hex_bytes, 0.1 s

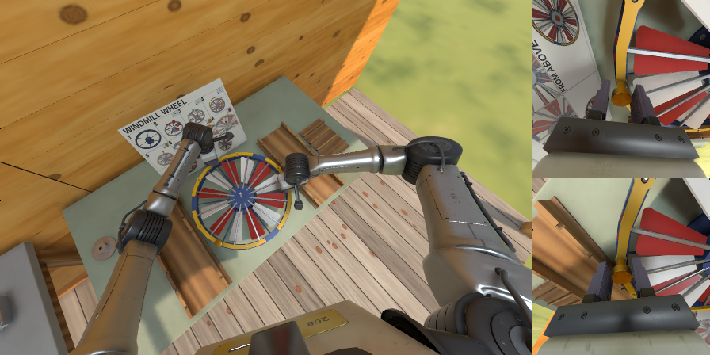R 93 691 233, -1 100 0, -95 -1 -30, 33. L -224 691 353, 1 100 0, 35 -1 -94, 34. Base. Head -15 69. Camera 800, 0 93 36, 100 0 0

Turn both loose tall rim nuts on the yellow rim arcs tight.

800800800800800800FEA800800800800800800FFF800800800800800
